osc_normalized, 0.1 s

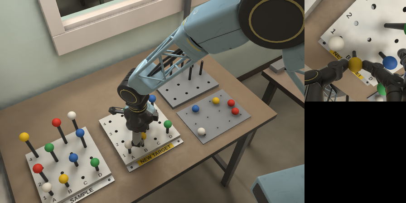R 489 484 904, 5 -4 -100, 89 -46 6, 24, tips 0 -25 175, 30 95 176, 0 22 176, -30 95 176. Base. Camera -72 576 1762, 63 -15 -76, -25 -97 -2

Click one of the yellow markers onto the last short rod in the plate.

[0.001, 0.000, -0.025, 0.000, 0.000, 0.000, 0.88, 0.000, -0.037, 0.018, 0.000, 0.000, 0.000, 0.000, 0.047, 0.031, 0.000, 0.000, 0.000, 0.000, 0.000, 0.000]
